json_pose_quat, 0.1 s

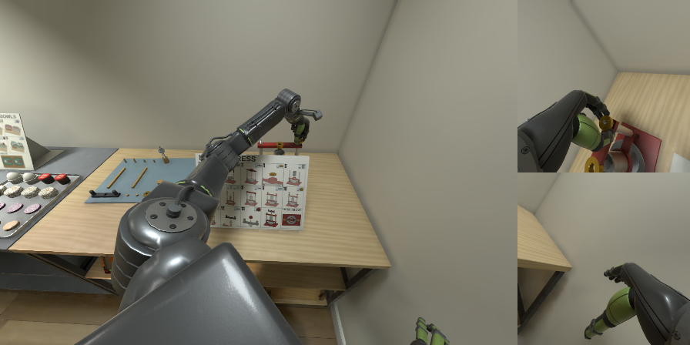R 367 -134 72, 58 0 -81, 81 -1 58, 96, tips 15 -12 123, 21 106 124, 4 106 125, -13 107 122, -28 104 102. L 619 464 237, 1 -1 -100, -98 -22 0, 26, tips 18 -28 124, 24 -68 125, 6 -69 125, -10 -40 63, -21 -39 57. Base. Head 51 43. Camera 74 67 645, 46 57 -68, 78 -63 0
{"right": {"position": [0.367, -0.134, 0.072], "rotation": [0.216, 0.678, 0.668, 0.217], "gripper": 0.096, "thumb": [0.015, -0.012, 0.123], "index": [0.021, 0.106, 0.124], "middle": [0.004, 0.106, 0.125], "ring": [-0.013, 0.107, 0.122], "little": [-0.028, 0.104, 0.102]}, "left": {"position": [0.619, 0.464, 0.237], "rotation": [0.001, 0.780, -0.626, 0.005], "gripper": 0.026, "thumb": [0.018, -0.028, 0.124], "index": [0.024, -0.068, 0.125], "middle": [0.006, -0.069, 0.125], "ring": [-0.010, -0.040, 0.063], "little": [-0.021, -0.039, 0.057]}, "base": [0.000, 0.000, 0.000], "head": [0.895, 0.742]}

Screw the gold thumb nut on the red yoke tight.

{"right": {"position": [0.368, -0.134, 0.072]}, "left": {"position": [0.621, 0.464, 0.236], "rotation": [-0.002, 0.906, -0.424, 0.002], "gripper": 0.024, "thumb": [0.016, -0.028, 0.124], "index": [0.024, -0.067, 0.125], "middle": [0.006, -0.067, 0.125], "ring": [-0.010, -0.040, 0.064], "little": [-0.021, -0.039, 0.058]}, "head": [0.892, 0.741]}
